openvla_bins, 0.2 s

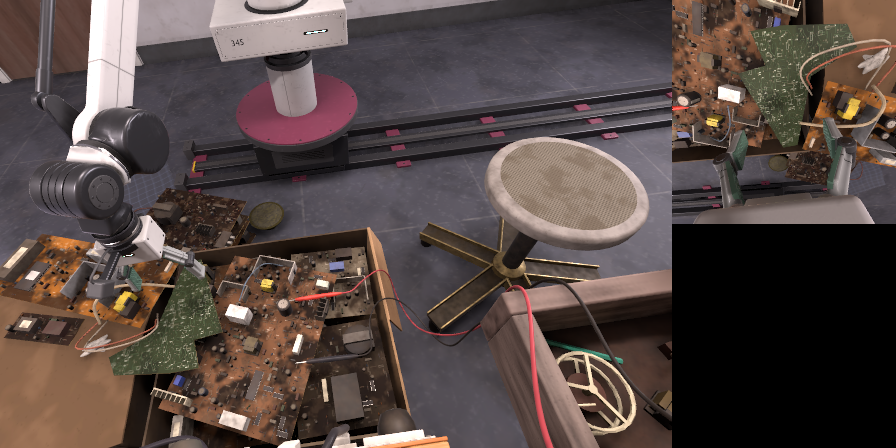R -318 104 634, 7 60 80, -98 18 -5, 104. Base. Camera 990, -7 -61 -79

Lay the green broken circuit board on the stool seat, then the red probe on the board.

130 135 131 128 128 128 210 128 128 128
